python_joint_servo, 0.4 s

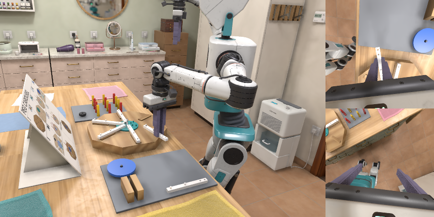R joints 153 38 -112 103 -39 101 -120, 329 -174 1250, 0 0 -100, 0 -100 0, 128. L joints 109 96 -106 125 90 -94 -11, 309 423 962, -1 0 -100, 65 76 0, 13. Torso joints 388. Base. Camera 158 1313 1442, 14 -91 -38, -98 -17 5
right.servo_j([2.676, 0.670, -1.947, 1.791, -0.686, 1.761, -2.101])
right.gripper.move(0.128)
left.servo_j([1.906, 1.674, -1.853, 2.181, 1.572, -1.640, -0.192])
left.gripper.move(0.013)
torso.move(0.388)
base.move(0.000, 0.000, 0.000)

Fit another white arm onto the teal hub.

right.servo_j([2.676, 0.670, -1.947, 1.790, -0.686, 1.762, -2.102])
left.servo_j([1.854, 1.374, -1.825, 2.113, 1.626, -1.558, -0.540])
left.gripper.move(0.000)
